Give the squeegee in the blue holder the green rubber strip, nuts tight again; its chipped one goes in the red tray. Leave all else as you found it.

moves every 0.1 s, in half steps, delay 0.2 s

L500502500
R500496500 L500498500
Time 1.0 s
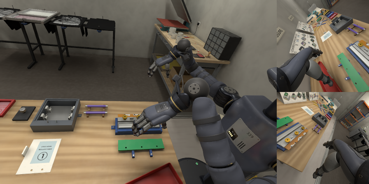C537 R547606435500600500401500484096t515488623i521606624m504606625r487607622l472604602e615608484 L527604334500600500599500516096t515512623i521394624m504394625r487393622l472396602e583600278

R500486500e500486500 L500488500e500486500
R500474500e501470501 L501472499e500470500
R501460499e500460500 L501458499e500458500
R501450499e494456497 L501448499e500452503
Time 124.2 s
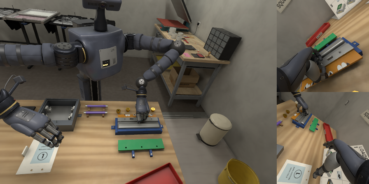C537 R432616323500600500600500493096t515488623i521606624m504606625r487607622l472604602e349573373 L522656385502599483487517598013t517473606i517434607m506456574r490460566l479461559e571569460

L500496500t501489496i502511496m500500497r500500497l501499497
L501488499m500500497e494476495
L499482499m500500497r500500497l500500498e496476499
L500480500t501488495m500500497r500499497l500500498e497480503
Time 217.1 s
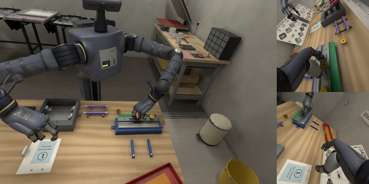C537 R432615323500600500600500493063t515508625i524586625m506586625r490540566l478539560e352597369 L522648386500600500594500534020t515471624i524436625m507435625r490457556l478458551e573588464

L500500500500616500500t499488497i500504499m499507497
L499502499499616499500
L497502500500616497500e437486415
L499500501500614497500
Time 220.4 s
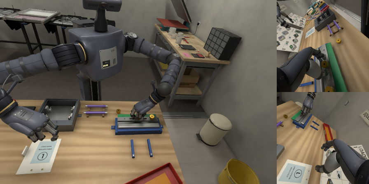C537 R432615323500600500600500493063t515508625i524586625m506586625r490540566l478539560e352597369 L522647386501600500588499548033t515477624i524429625m506429625r490460566l479461559e574587468

L499502501500432500500e503448508
L499502501501434501500
L497502500501434501500
L499502501500430500500
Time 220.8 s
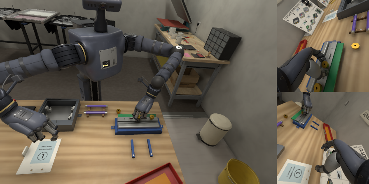C537 R432615323500600500600500493063t515508625i524586625m506586625r490540566l478539560e352597369 L522647386501600500550499587033t515477624i524429625m506429625r490460566l478461559e576577471

L500500500499428499500
L501500499499416501500e489532471
L500500497500400500500
L500500497500388500500e467534422
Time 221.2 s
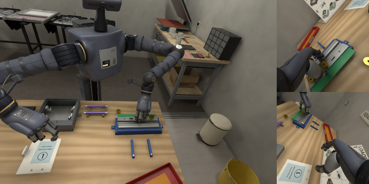C537 R432615323500600500600500493063t515508625i524586625m506586625r490540566l478539560e352597369 L522647387500600501509499600033t515477624i524429625m506429625r490460566l478461560e575580470

L499502499500384500500
L499502499501384499500e446530405
L500502500501386499500e439516407
L500502500501386499500e435486411
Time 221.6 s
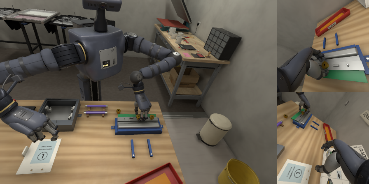C537 R432615323500600500600500493063t515508625i524586625m506586625r490540566l478539560e352597369 L522647386499600499429499570033t515477624i524429625m506429625r490460566l478461560e566589452

L499502501503386500500e438456420
L500500500503384500500e442476434
L500502500503384500500t500499500e449490449
L499502501503414500500t500491500i499508500m501509500e464486466
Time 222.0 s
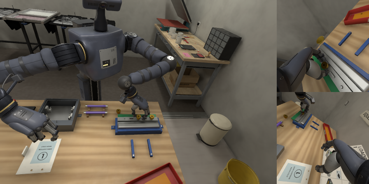C537 R432615323500600500600500493063t515508625i524586625m506586625r490540566l478539560e352597369 L522647386500600499400499495033t515477624i524429625m506429625r490460566l478461560e554585436

L501504501t500489500i499511500m501511500
L501504501500492500500t500493500i500507500m500507500
Lt500497499i500498500m500499499r500500499
L500504500500528500500t501491497i499498499m499501498r500500497l501500498e509506508
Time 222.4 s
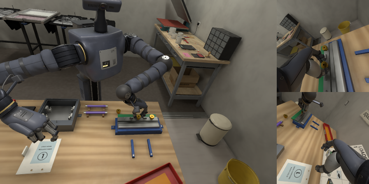C537 R432615323500600500600500493063t515508625i524586625m506586625r490540566l478539560e352597369 L522647386500600500414500448021t515472625i524437625m507436626r490460566l478461560e550584432

L500504500500574500500t501486496i499502499m500503498e526512525
L501502501500604500500t500488496r500500497l501500497e542502540
L503502503500612500500t500488497i500506499m500507498r500500497
L503502503500614500500t499488497r500500497l501500498
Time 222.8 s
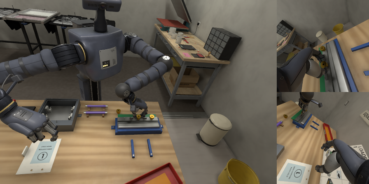C537 R431615323500600500600500493063t515508625i524586625m506586625r490540566l478539560e352597369 L522648386500600500402500480020t516470624i523435625m506434625r490460563l479461558e554585436

L503502500500616500500r500500497l500500498e557458568
Re500498500 L503502500500616500500t499487496i499504499r500500497l500500498
L501502501499616501500e555466590
L501502501499614501500m500505498r500499498l500499498e549470593
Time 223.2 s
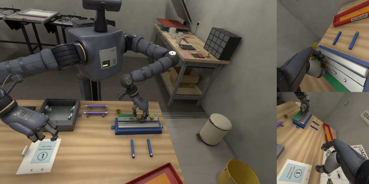C537 R432614323500600500600500493063t515508625i524586625m506586625r490540566l478539560e352596370 L522648386500600501419499559019t516471624i524437625m506435625r490460560l479461555e565577449

L501502501499614501500e538462585
L501502501499604501500
L503502500499584501500r499499499l500499498
L501502499499570501500e495450509
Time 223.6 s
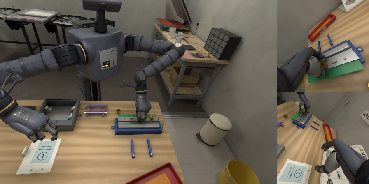C537 R432615323500600500600500493063t515508625i524586625m506586625r490540566l478539560e352597369 L522648386500600501479499598019t516470624i523436625m506435625r491459558l479460553e572572463

L501502499500564500500
L503502497500556500500t499488497m500506498r500499499e484452485
L503500497499546501500e500500500
L501500496499542501500e516550512
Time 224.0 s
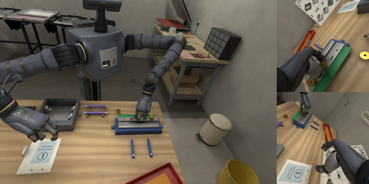C537 R432615323500600500600500493063t515508625i524586625m506586625r490540566l478539560e352597369 L522648387501600501539499592019t516470624i523436625m506435625r490459557l478459551e571559465

L501502499500542500500e522578518
L501502499500546500500e517588514
Re500502500 L500502497500560500500e509604505
L500502497500578500500e495614485
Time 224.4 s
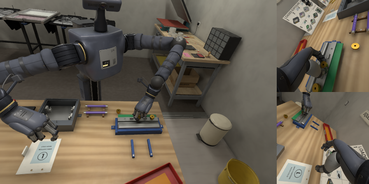C537 R432615323500600500600500493063t515508625i524586625m506586625r490540566l478539560e352597369 L522648386500600500565500576019t516470624i523436625m506435625r490458556l478459551e574572468

L501502499499592501500
L501502499500604500500
L499502499500614500500e455520411
L497502497501616501500
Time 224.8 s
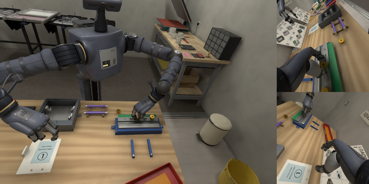C537 R432615323500600500600500493063t515508625i524586625m506586625r490540566l478539560e352597369 L522648386500600499596500527019t516470624i523436625m506435625r490458556l478459551e571590461

L497502497501616499500e438498403
L497500500501616499500t498487496r500499499l500499500
L497500500501616499500e436486423
L497502500501616499500
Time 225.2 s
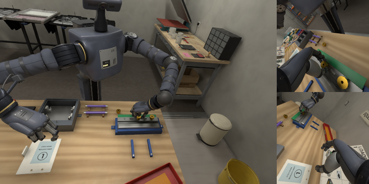C537 R432615323500600500600500493063t515508625i524586625m506586625r490540566l478539560e352597369 L522648386500600499585500447019t516470624i523436625m506435625r490458556l478459551e560590442

L497500500500616497500
L497500503500616497500
L497500503501600499500
L497500503501556499500
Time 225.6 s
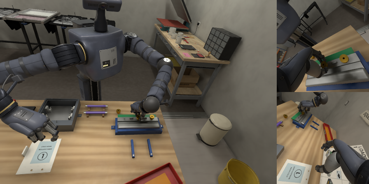C537 R432615323500600500600500493063t515508625i524586625m506586625r490540566l478539560e352597369 L522648386499600499518499402019t516470624i523436625m506435625r490457556l478458551e549587431

hold
L497500503500504497500
hold
hold
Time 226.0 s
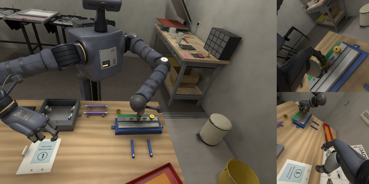C537 R432615323500600500600500493063t515508625i524586625m506586625r490540566l478539560e352597369 L522648386499600500483500401019t516470624i523436625m507435625r490457556l478458551e548586430

L499500501500500500500
hold
hold
hold
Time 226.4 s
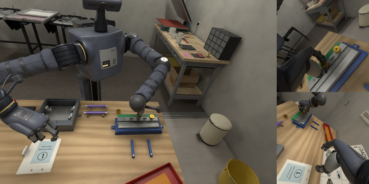C537 R432615323500600500600500493063t515508625i524586625m506586625r490540566l478539560e352597369 L522648386499600500482500402019t516470624i524436625m507435625r490457556l478458551e547586430

Lt498491498i500503499m500504499
L497500503500498497500t499497500i500501500m500501500
L497498503t500501500i500499500m500499500
L499496501501492499500t500502500i500497500m500498500
L499496501501454499500t500503500i500496500m500496500
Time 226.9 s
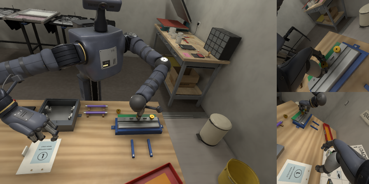C537 R432615323500600500600500493063t515508625i524586625m506586625r490540566l478539560e352597369 L522648386499600500483500401022t516472625i524436625m507434625r490457556l478458551e547586430

L500500503499412499500t499504500i500495500m500495500r500500501e522518518
L504502501500390500500t499504499r500501502l500501501e538512536
L504502501500384500500i500497500r500502506l500502503e549498547
L501500501500384500500t499502500r500501504l500501505
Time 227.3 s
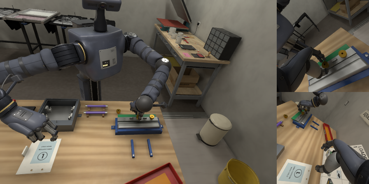C537 R431615323500600500600500493063t515508625i524586625m506586625r490540566l478539560e352597369 L522647386500600500535500406031t516476625i524431625m507430625r490457557l478458551e551589434

L500500500500386500500r500503504l501501503
L501502501500386500500r500502504l501502504
L501500501500384500500e561508593
L501500501499384501500l501501504
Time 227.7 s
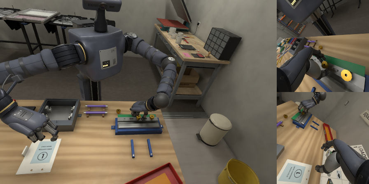C537 R432615323500600500600500493063t515508625i524586625m506586625r490540566l478539560e352597369 L522647386501600500593500463034t515478624i524429625m507429625r490461562l478460556e564591448

L501500501499388501500r500499501l500500502e548484592
L500502503499396501500r500499501
L500500500499406499500r500499501
L500500500499416499500
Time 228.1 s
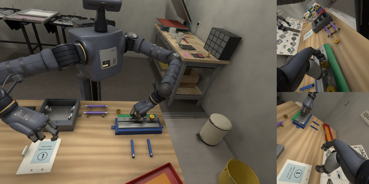C537 R432615323500600500600500493063t515508625i524586625m506586625r490540566l478539560e352597369 L522647386500600501591500542034t515478625i524429625m507429625r490460565l478461559e573588466

L499500501499426501500r500500501
L499502501499432501500e505450513
L499502501500434500500
L499500501500432500500
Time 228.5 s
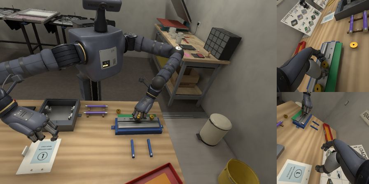C537 R432615323500600500600500493063t515508625i524586625m506586625r490540566l478539560e352597369 L522647386500600500559500581034t515478625i524429625m507429625r490460566l478461559e576582471

L500502500500430500500
L501502499500428500500
L500502497500414500500e489532465
L500500497500398500500
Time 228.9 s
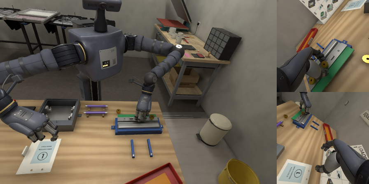C537 R432615323500600500600500493063t515508625i524586625m506586625r490540566l478539560e352597369 L522647386500600501507499600034t515478625i524429625m507429625r490460566l478461559e575581470

L499500499500388500500e465532420
L499500499500386500500
L499502499500384497500e444536405
L499504501501384499500e437520407
